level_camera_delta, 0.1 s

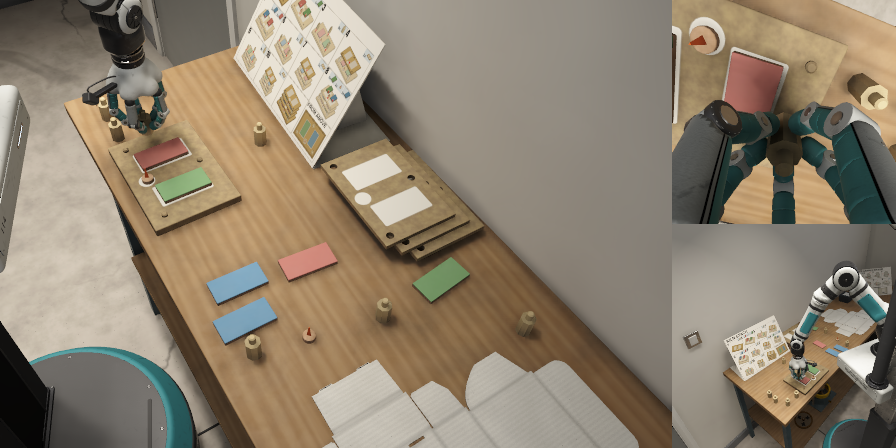R -355 896 997, 0 100 1, 5 -1 100, 22, tips 0 -19 146, 19 -6 146, 11 15 146, -11 15 146, -18 -6 146. Base. Camera 984, 3 77 64, 100 -4 0

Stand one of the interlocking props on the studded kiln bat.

R522487437500485500485t500509495i488504493m493489493r508490493l511504493 B500500500
